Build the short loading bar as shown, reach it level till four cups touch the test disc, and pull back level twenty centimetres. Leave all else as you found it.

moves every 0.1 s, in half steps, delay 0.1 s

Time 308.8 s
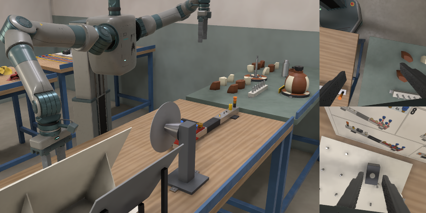C519 R414644479500600500452500412044e375531539 L564569747500600500531500595128e536532821

R499536504
R499538504
R498534503
R499526502
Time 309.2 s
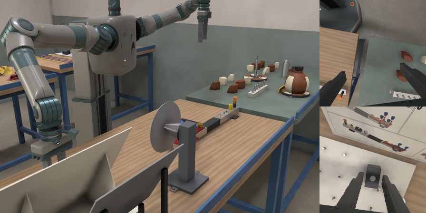C519 R415650479500600500452500412044e376533537 L564569747500600500531500595128e536532821

hold
R499504502
hold
R498498503499500502460
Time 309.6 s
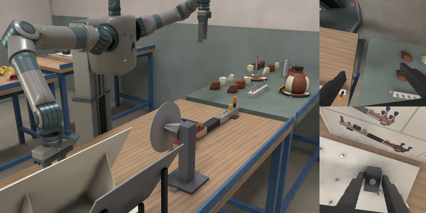C519 R415653479500600500452500412044e378535536 L564569747500600500531500595128e536532821

R498498503500500500460
R499498502500500500467
hold
hold
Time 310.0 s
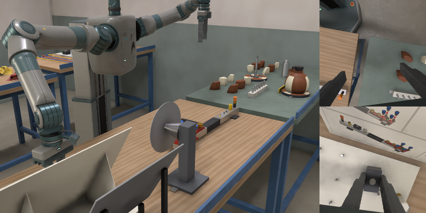C519 R415653479500600500452500412033e378535536 L564569747500600500531500595128e536532821

hold
R499480502
R499462502
R499434502
R499416504
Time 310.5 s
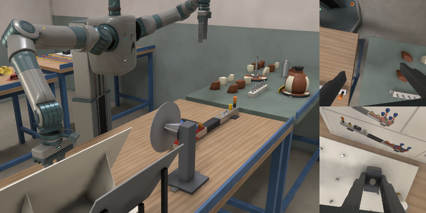C519 R415651479500600500452500412033e377534537 L564569747500600500531500595128e536532821

R502394507e472462524
R508384513e468460529
R534396538500492500500
R562422567500484500500
